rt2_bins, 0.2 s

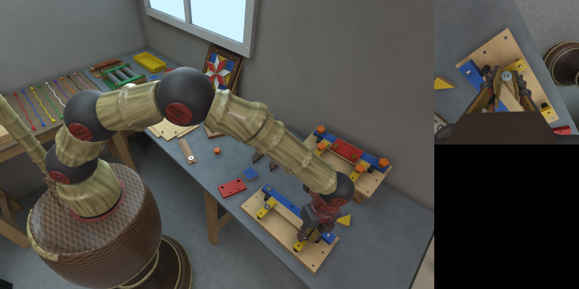R 428 -591 69, 1 -1 -100, -82 57 -1, 22. Base. Camera 3 -594 820, 51 48 -71, 68 -74 -1

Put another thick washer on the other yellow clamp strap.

0 127 128 127 130 128 128 183 128 128 128
